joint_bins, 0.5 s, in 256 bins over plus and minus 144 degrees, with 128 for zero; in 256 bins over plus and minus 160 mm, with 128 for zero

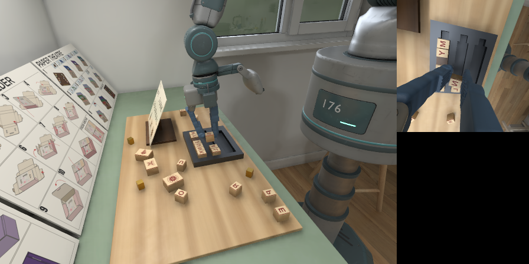R joints 24 50 111 2 25 -91, 458 -192 65, -10 6 -99, -90 42 12, 23. Torso joints 299. Base. Camera 768 242 381, -44 -74 -51, -84 53 -4

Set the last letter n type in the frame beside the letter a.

128 128 129 127 127 125 37 128 128 128 128
